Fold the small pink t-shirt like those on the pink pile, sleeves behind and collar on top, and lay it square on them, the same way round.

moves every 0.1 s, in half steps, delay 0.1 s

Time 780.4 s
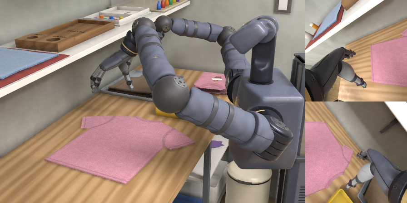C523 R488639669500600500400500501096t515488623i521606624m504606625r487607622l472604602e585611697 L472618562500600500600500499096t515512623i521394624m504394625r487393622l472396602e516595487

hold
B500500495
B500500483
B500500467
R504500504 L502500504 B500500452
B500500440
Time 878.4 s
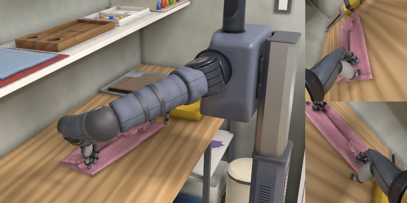C523 R508683632504600499404504527040t515519624i521575625m504575625r488575622l472576609e582666679 L447695570500600500469500405021t515471624i521435626m504435625r487434622l472432609e473614486

hold
hold
L502502500
hold
L500502500
hold
L500502500
Li500499499
Lt501501500
Lm500499500
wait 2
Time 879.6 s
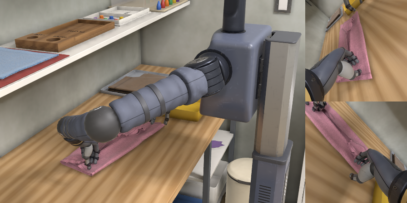C523 R508683632504600499404504527040t515519624i521575625m504575625r488575622l472576609e582666679 L447695570500600500469500405022t515472624i521434625m504435625r487434622l472432609e473615486

Li500500501
L500502500m500499501
hold
hold
hold
L500504500
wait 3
L502502498
L506502496
L508504495
L511504493
L513502491
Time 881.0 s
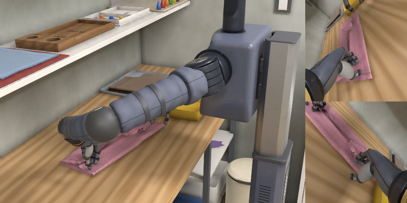C523 R508683632504600499404504527040t515519624i521575625m504575625r488575622l472576609e582666679 L448695569500600500469500405022t515472624i521435626m504435625r487434622l472432609e473615485

L515504489i501499500
L515504489
L517504489
L517504489
L517504489t500501500
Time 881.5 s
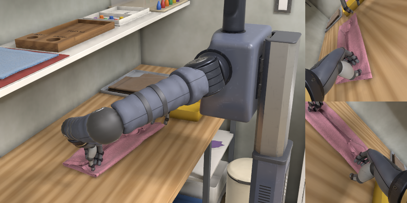C523 R508683632504600499404504527040t515519624i521575625m504575625r488575622l472576609e582666679 L451695567500600500469500405022t515472624i522434625m504435625r487434622l472432609e475614482

L515504491
L513504493
L509504493i499500500
L506504494m500498500
L504504496
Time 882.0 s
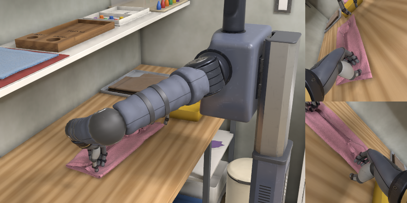C523 R508683632504600499404504527040t515519624i521575625m504575625r488575622l472576609e582666679 L454695565500600500469500405022t515472624i521434625m504435625r487434622l472432609e476614480

Li500501500
Lm500499500
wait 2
R500498500500496500500t500495500i500505500m500505500r500505499l500505500 L502496498t500511501i501491500m500489501r500491500l500491500
R500498502500494500500 L500486498t500518500i501483499m500482500r500487500l500486500
R500496502500494502500r500504500 L500476500t500519500i501482499m500482500l500489500
R502496504500492502500 L500470502500498500500t500507500i500493500m500494500l500495500
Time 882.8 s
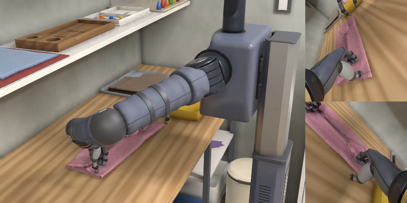C523 R508683632504600499403504525048t515516624i521578625m504579625r488578621l472580610e583665679 L455694565500600500469500405041t515481625i521426625m504424625r487426622l472424610e477613479

R504494504500490500500l500501500 L500470500t500499500i499501501m500502500
R502494506500488500500 L500472502t500496500m500505500l500499500
R500494506500486502500 L499472508500502500500
R502494506498484502500 L499472514500504500500i500501500
R501492508498482500500 L500472526500506500500
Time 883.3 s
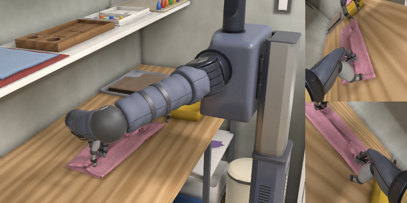C523 R508681633503600499401503515050t515514624i521579625m504580625r488580622l472582609e584663683 L455686565500600500470500405051t515486625i521420626m504420625r487421622l472418609e477610478

R501492510500482500500 L501472538500506500500
R501492512500480502500 L500470552500506500500
R501492512500478502500 L501470566500504500500
R501494512500478502500 L502470578500506500500e462492559
R501494512500476502500 L502474586500506500500
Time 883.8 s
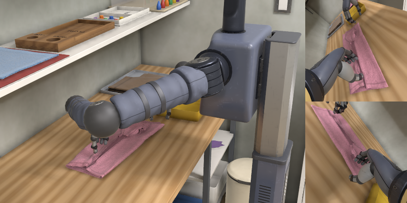C523 R509679636502600499400502497050t515514624i521579625m504580625r488580622l472582609e588657690 L455679577500600500465500406051t515486625i521420626m504421625r487421622l472418609e472610485

R501496512500476502500 L502476592500506500500
R501498514500476502500 L502482592500506500500
R499498514500476502500 L504486590500506500500
R499498512498476502500 L504490588500506500500e476500581
R501498512498476502500 L504494583e480494579
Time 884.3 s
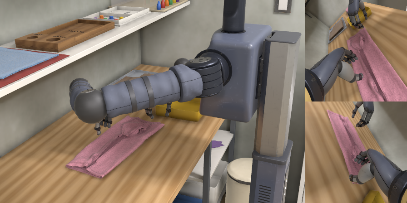C523 R509678639500600500403500475050t515514624i521579625m504580625r488580622l472582609e592650696 L456673601500600499459499409051t515486625i521420626m504421625r487421622l472418609e463610506

R501500514500476500500 L505498577502504500500
R499500516500476500500 L509500575
R497502514500476500500 L513504575
R497504514500476500500 L517506577
R497504516500476500500 L520508580500502502500e503506574
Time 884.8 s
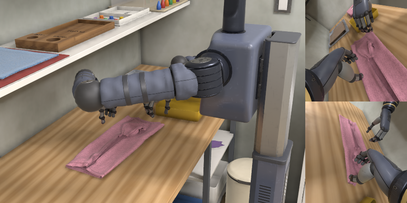C523 R509678643500600500411500454050t515514624i521579625m504580625r488580622l472582609e594643701 L458673623501600500457500410051t515486625i521420626m504421625r487421622l472418609e459611526

R497504518500476500500 L524510580e507504577
R497504516500476500500 L527512578e509502577
R495506516500476500500 L529516576
R495508516500476500500 L529516574502502500500
R495506516500476500500 L529516570
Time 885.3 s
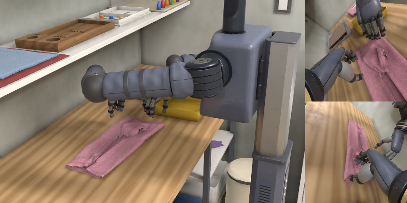C523 R508679647500600500424500435050t515514624i521579625m504580625r488580622l472582609e593640703 L464676644500600499456499410051t515486625i521420626m504421625r487421622l472418609e461612547

R497508514500476500500 L528518564
R497508512500478500500 L526518556
R497510512500480500500 L523518550e524508552
R497508510500482500500 L517516541500502500500e525506546
R497508510498484500500 L516518535e523506540
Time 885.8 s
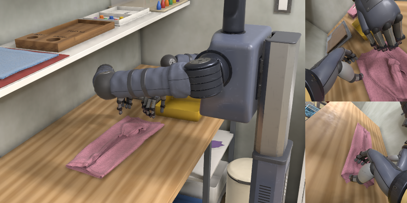C523 R506682651500600500440500420050t515514624i521579625m504580625r488580622l472582609e591639703 L471680661500600500455500411051t515486625i521420626m504421625r487421622l472418609e468617564

R497512508500486500500 L514518527e520512531
R499516508500488500500 L510518523
R500518506500490500500 L509520519
R500522506500492500500 L507524515
R500520504500492500500 L507522511
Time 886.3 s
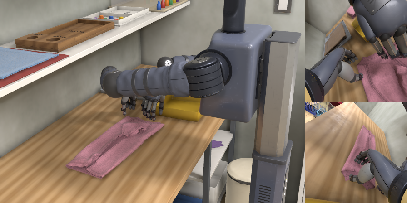C523 R506685653500600499450499413050t515514624i521579625m504580625r488580622l472582609e589640703 L475686668501600499454500411051t515486625i521420626m504421625r487421622l472418609e474620573

R500516502500494500500 L504516506
L502508502
R500502500 L502502500
hold
R500500500
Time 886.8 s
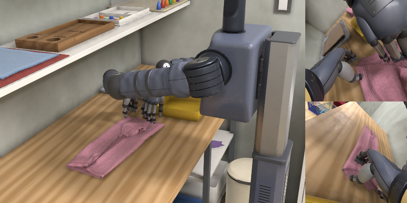C523 R506689654500600499454499411050t515514624i521579625m504580625r488580622l472582609e589641702 L476689670501600499454500411051t515486625i521420626m504421625r487421622l472418609e476622575

hold
R498502494 L496502494
R497506490500500502500 L495504488
R495510486498500502500 L495508486500500502500
R495514486496500502500 L493512485
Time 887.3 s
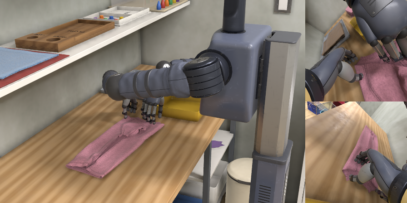C523 R505690653499600499454499411050t515514624i521579625m504580625r488580622l472582609e588641702 L475690668500600499454500411051t515486625i521420626m504421625r487421622l472418609e475622573

R497518490 L495516488
R498520496 L497518492e503522492
R498518498500500502500 L498516496
R500514498 L500514498
L500506500
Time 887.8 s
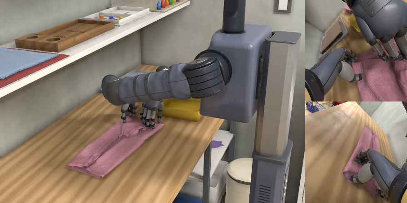C523 R504694651498600497454497411050t515514624i521579625m504580625r488580622l472582609e588644700 L474694666500600499454499411051t515486625i521420626m504421625r487421622l472418609e475626571

R500502500
L500500500
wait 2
R500502500 L500502500
R500506500 L500504500
R500508500 L500504500
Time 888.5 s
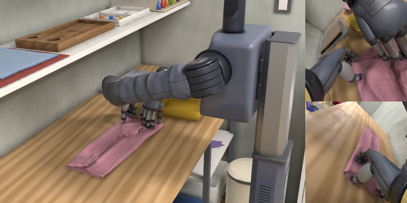C523 R504695651498600497454497411050t515514624i521579625m504580625r488580622l472582609e588644700 L474695666500600499454499411051t515486625i521420626m504421625r487421622l472418609e475627571

R500508500 L500504500
R500510500m499500500 L500504500
L500504500t500499500
L500506500
R500508500t500501500
Lt501499500
hold
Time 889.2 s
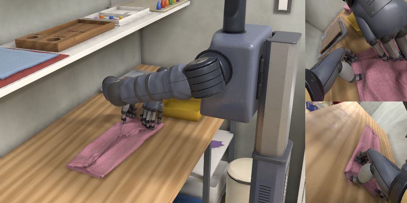C523 R504695651498600498454497411050t515514624i521579625m504579625r488580622l472582609e588645700 L474695666499600499454499411051t514486624i521420626m504421625r487421622l472418609e476627572

hold
Rt500505500i500495500m500495500r500495500l500496500 L498506500t501495500i500505500m500505500r500505500l500504500
R498508498 L496506498
R498508496i500495500r500495500l500496500 L496506496i500506500m500505500r500506500l500504500
R498508496t500505500i500495500m500495500r500495500l500496500 L496506494t500495500i500506500m500505500r500506500l500504500
R496508494r500495500l500496500 L496506494t500495500i500506500m500505500r500506500l500504500
R496508494t501505500i500496500m500496500r500495500l500496500 L496506494t501495500i500506500m500505500r500506500l500504500
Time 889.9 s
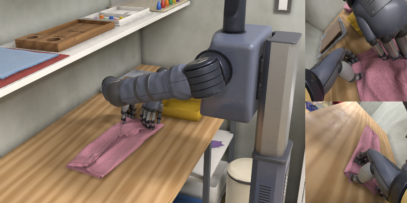C523 R504695650498600498454497411042t514517624i521574625m504574625r488573622l472577609e588645700 L474695665499600499454499411041t514483624i521427626m504427625r487428622l472423609e475627571

R498508496t501505500i500496500m500496500r500495500l500496500 L494508494t501495500i500507500m500505500r500506500l500504500
R498508494t501505500i500496500m500496500r500494500l500495500 L494508494t501495500i500507500m500505500r500506500l500505500
R496508494t500505500i500496500m500496500r500494500l500495500 L496508494t500495500i500507499m500505500r500506500l500505500
R496508494t500505500i500496500m500496500r500494500l500495500 L496508494t500495500i500508499m500505500r500506500l500505500
R498508496t500505500i500496501m500496501r500494500l500494500 L495508492t501495500m500505500r500506499l500506500
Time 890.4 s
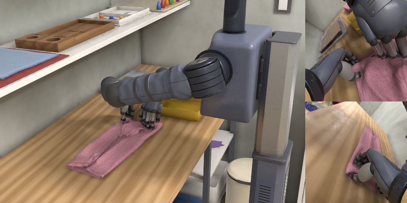C523 R503695648498600498454497411031t515521624i521567625m504567625r488564622l472569609e586646699 L473695664499600499454499411027t514478624i521436626m504435625r487437622l472431609e474627569

R498508496t501506500i500496501m500496501r500494500l500494500 L495508492t501494500i500505500m500505500r500506499l500506500
R496508494t501506500i500495500m500496500r500494500l500494500 L494508494t501495500i500505500m500505500r500506500l501506500
R496510494t501506500i500494500m500495500r500494500l501494500 L496508494t500495500i500505500m500506500r500505500l501506500
R498508496t500506500i500494500m500495500r500494500l501494500 L496508494t500494500i500506500m500506500r500505500l500506500
R498508496t500507500i500494500r500494499l500494500 L494508494t500494500i500506500m500506500r500506500l500506500
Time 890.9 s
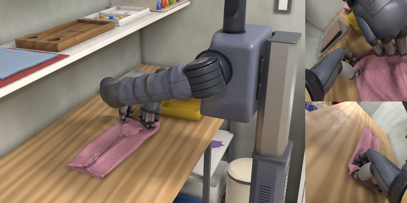C523 R502695647497600497454496411017t515527625i521559626m504560625r488555622l472560610e585647698 L472695662499600499454499411013t515471625i521445626m504442626r487447622l473440610e474627568

R498510496t500508499i500493499m500495500r500494499l500494500 L495508492t501493500i500507499m500507499l500506500
R498510496t501509499i500493499m500495500l500494500 L495510492t500492500i500507498m500507499l500506500
R498510496t501504499i500493499m500495500l500495499 L494510494t500496499m500508498l500505499
Ri500499499m500495500 Lt501491498i499507498m500505498
Rm500495500 Lt502481494i499512496m501507497
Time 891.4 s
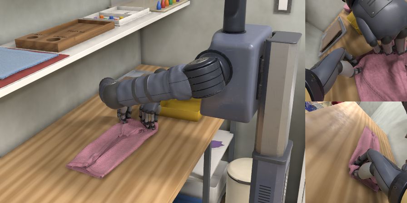C523 R502695645497600497454496411006t515532625i521552626m504554625r488548621l472551609e584647698 L472695661499600500454499411004t515467626i521449626m503447627r487453622l472449609e473627566

Rm500495500 Lt503473490i498515493m501508495
Rt501510498i500496499m500499499 Lt503472489i498516493m501509495
Rt502519495i500491497m501497498
Rt503527491i499487495m501495497 L496508498
Rt503527490i498486494
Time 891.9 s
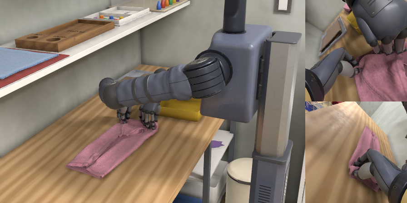C523 R502695645497600497454496411003t515532625i521549625m504551625r488547621l472549609e584647698 L472695661499600500454499411001t513466625i518450625m503449626r487453622l472451609e473627566

Rt503527490m500494497
hold
Rm500493497
hold
R500506500 L494506496
R498500498t503527490 L494500494502500498500
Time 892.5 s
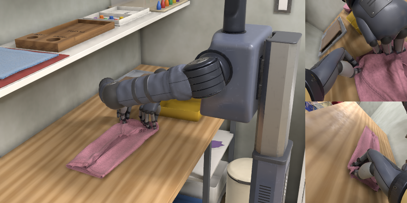C523 R502695645497600497454496411000t514534625i525547624m503551625r488547621l472549609e584647698 L472695661499600500454499411001t513466625i517451625m503449626r487453622l472451609e473627566

R496492494500500496500 L491492489504500498500
R495484488502500496500 L489484485506500496500
R493476481 L489474481510500495500
R492470477502500498500 L490470477510500495500
R488466475504500496500 L486466475512500495500
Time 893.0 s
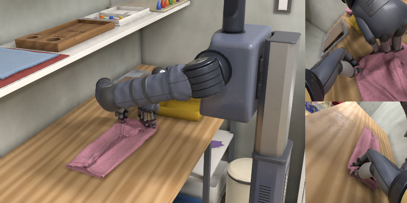C523 R501692643499600498454498411000t514535625i525546624m503551625r488547621l472549609e582647698 L470692658502600504454505411001t513466625i517451625m503449626r487453622l472451609e470627560

R486462471504500496500 L484462471513500493500
R482460467504500496500 L482462467513500493500
R480460465506500496500 L481460463513500493500
R481460463508500497500 L481460461513500493500e486494449
R481462461506500496500 L479462460513500493500
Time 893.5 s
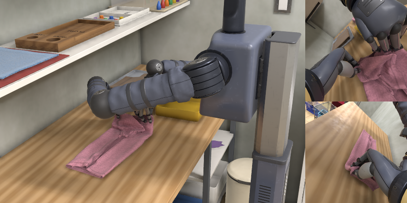C523 R496682635503600503454504411000t514535625i525546624m503551625r488547621l472549609e571647696 L466682650508598516455517413001t513466625i517451625m503450626r487453622l472451609e465627547

R479464460506500496500 L479466460511500493500
R479468460506500496500 L479470458511502493500
R477472458506500496500t504526490 L479472458510502495500
R477474456506500496500 L479474456510500495500
R477476454506500498500 L477478456508500495500
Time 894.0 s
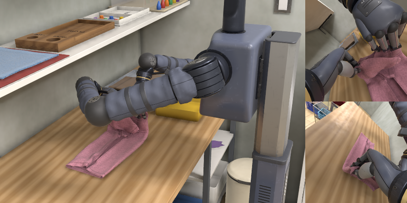C523 R491673625506599509454511412000t513535625i525546624m503551625r488547621l472549609e555645690 L460673640513596526455529415001t513466625i517451625m503450626r487453622l472451609e464628533

R479478454506500498500 L477480454508500495500e501500456
R479482456504500498500 L477482458508500497500e501498460
R479484462504500498500 L479484460506500496500e503500464
R482488467504500498500 L482488465506500496500e504504472
R486492471 L486492471504500496500e504502476
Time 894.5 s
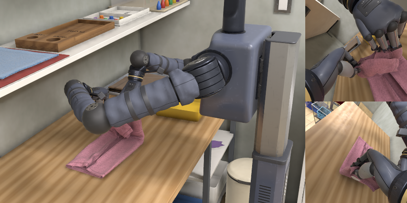C523 R485667613508599514455516412000t513535625i525546624m503551625r488547621l472549609e541643682 L454667628517593533457537418001t513466625i517451625m503450626r487453622l472451609e464628522

R488494475502500498500 L490494477504500498500
R491496483 L491496483502500498500
R495496490 L495498490
L496500496
hold
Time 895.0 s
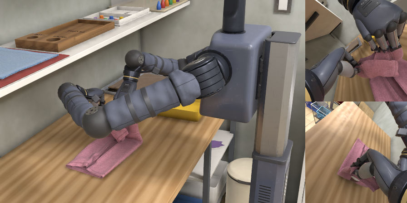C523 R482666608510598516455519413000t513535625i525546624m503551625r488547621l472549609e535641677 L452666623519591536458541419001t513466625i517451625m503450626r487453622l472451609e465628517

hold
hold
R500500498
R500500496 L500498496502500500500
R497500492 L497498492
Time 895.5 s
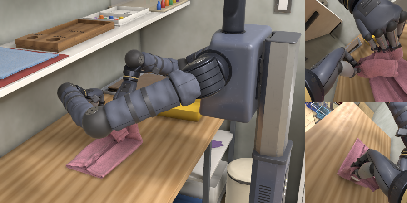C523 R482666608509598516455518413000t513535625i525546624m503551625r488547621l472549609e535641677 L451666623519591536458541419001t513466625i517451625m503450626r487453622l472451609e465628517

R493500485502500500500 L493500485502500498500
R489500479 L489502479504500498500
R488502473502500500500 L488504473504500498500
R486504467502500500500 L484504467504500498500
R483506463502500498500 L483506463506500496500
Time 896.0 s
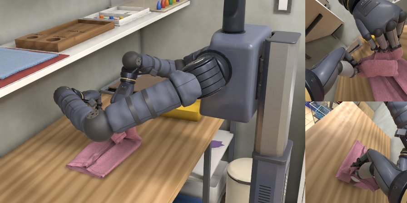C523 R479666602510598517455520413000t513535625i525546624m503551625r488547621l472549609e532641673 L449666618520590539458544420001t513466625i517451625m503450626r487453622l472451609e466630514

R481508459504500498500 L481510461506500496500
R479508458 L479510458506500496500e508504478
R481510459504500500500 L479512458506500496500e508502478
R481512461 L481514461506500496500
R481514461502500500500 L481514463506500496500
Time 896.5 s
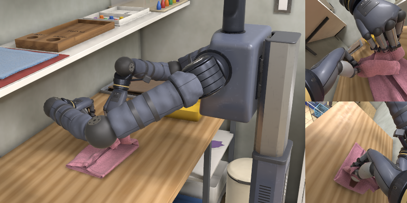C523 R474668592511597521455523414000t513535625i525546624m503551625r488547621l472549609e525640664 L444668607523587544460550423001t513466625i517451625m503450626r487453622l472451609e468631508

R483516463 L483518463
R483520463502500500500e484494469 L482522465504500498500
R482526465e482484475 L482526465
R482530465e481480479 L482530467502500498500
R484530469500500500500e483478481 L484532469502500498500
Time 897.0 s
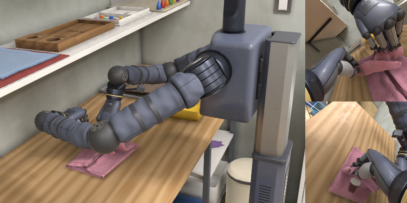C523 R469674582511597522455525414000t513535625i525546624m503551625r488547621l472549609e520638655 L439674597525584548461554425001t513466625i517451625m503450626r487453622l472451609e470634505

R486530473e485480483 L486532473
R488528475500500500500e485480483 L488528477502500500500
R491526481e489488483 L491526481
R493520485e493492487 L493520485502500498500
R495516490500500500500e493492489 L495516490
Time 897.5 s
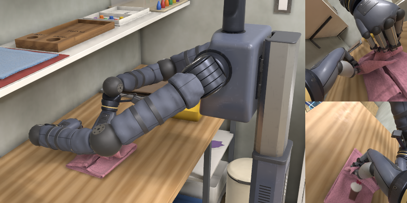C523 R465682575512597523455526414000t513535625i525546624m503551625r488547621l472549609e516633650 L435682591525583549462556426001t513466625i517451625m503450626r487453622l472451609e471637506

R496510494e494492494 L496510494
R498502496 L498504498
L500500500
hold
hold
hold
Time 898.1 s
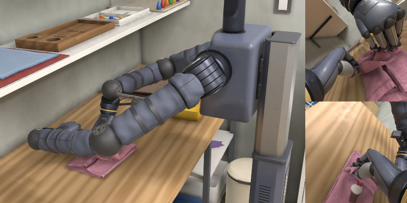C523 R465684574512597523456526414000t513535625i525546624m503551625r488547621l472549609e515631648 L435684590526583550462556427001t513466625i517451625m503450626r487453622l472451609e472638507

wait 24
R500502498 L498500496502500500500
R498502494e494488496 L497502492
R497502488e491482491 L497504488
R495502484e491484487 L495504486502500498500
R495504484502502500500 L495504484
